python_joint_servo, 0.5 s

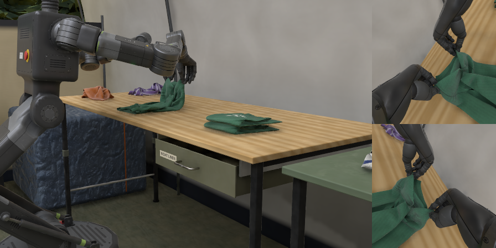R joints 77 28 -63 87 58 -68 20, 607 -65 909, 5 3 -100, 84 55 6, 0, tips 16 41 122, 23 54 127, 5 39 121, -13 47 122, -27 48 109. L joints 74 28 -59 89 56 -70 19, 604 75 909, 6 -3 -100, -84 53 -6, 0, tips 16 -41 125, 22 -55 126, 4 -52 127, -13 -47 122, -27 -49 110. Torso joints 231. Base. Camera -466 -1696 1062, 54 82 -18, 83 -55 0
right.servo_j([1.338, 0.487, -1.095, 1.524, 1.011, -1.189, 0.350])
right.gripper.move(0.000)
right.move_thumb(0.016, 0.041, 0.122)
right.move_index(0.023, 0.054, 0.127)
right.move_middle(0.005, 0.039, 0.121)
right.move_ring(-0.013, 0.047, 0.122)
right.move_little(-0.027, 0.048, 0.109)
left.servo_j([1.290, 0.496, -1.026, 1.552, 0.976, -1.228, 0.338])
left.gripper.move(0.000)
left.move_thumb(0.016, -0.041, 0.125)
left.move_index(0.022, -0.055, 0.126)
left.move_middle(0.004, -0.052, 0.127)
left.move_ring(-0.013, -0.047, 0.122)
left.move_little(-0.027, -0.049, 0.110)
torso.move(0.231)
base.move(0.000, 0.000, 0.000)

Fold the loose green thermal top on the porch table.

right.servo_j([1.322, 0.567, -1.066, 1.737, 0.978, -1.248, 0.476])
right.move_thumb(0.021, 0.077, 0.101)
right.move_index(0.018, 0.025, 0.112)
right.move_middle(0.005, 0.035, 0.119)
left.servo_j([1.273, 0.566, -0.998, 1.754, 0.952, -1.291, 0.457])
left.move_thumb(0.021, -0.086, 0.097)
left.move_index(0.020, -0.030, 0.113)
left.move_middle(0.005, -0.035, 0.118)
